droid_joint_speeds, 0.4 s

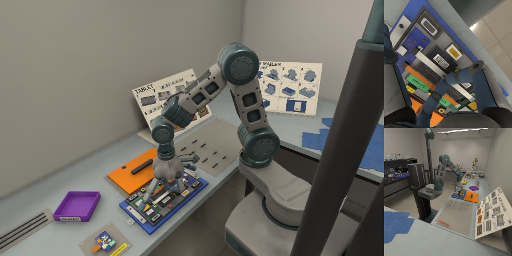R joints 12 -68 10 127 0 43 -43, 393 216 852, 0 0 -100, -15 99 0, 160, tips 0 -127 135, 8 0 142, 0 131 131, -8 0 143. Torso joints 537. Base. Camera -138 514 1473, 68 -52 -52, -63 -78 -4

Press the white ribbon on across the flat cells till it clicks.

[0.00, 0.00, 0.03, 0.01, 0.00, -0.05, 0.00, 0.00, 0.000, 0.000, 0.000, 0.000, 0.000, 0.000, 0.000, 0.000, 0.000, 0.000, 0.000, 0.000, 0.000, 0.000, 0.000, 0.000]
